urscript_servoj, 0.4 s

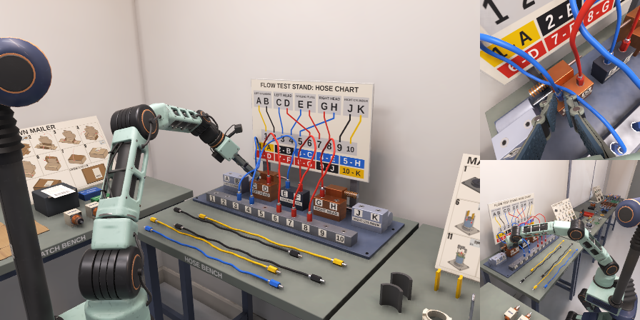R joints -40 39 -21 70 -27 48 66, 722 193 105, 62 -29 -73, -43 -90 0, 14. Torso joints 139. Base. Camera -340 -709 572, 71 64 -29, 66 -75 -4
servoj([-0.7063, 0.6729, -0.3732, 1.2239, -0.4650, 0.8404, 1.1464])
rq_move(228)
set_torso([0.139])
set_base([0.000, 0.000, 0.0000])

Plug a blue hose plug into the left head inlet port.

servoj([-0.7044, 0.7089, -0.3758, 1.2488, -0.4648, 0.7967, 1.1713])
rq_move(255)
set_base([0.000, 0.000, -0.0002])
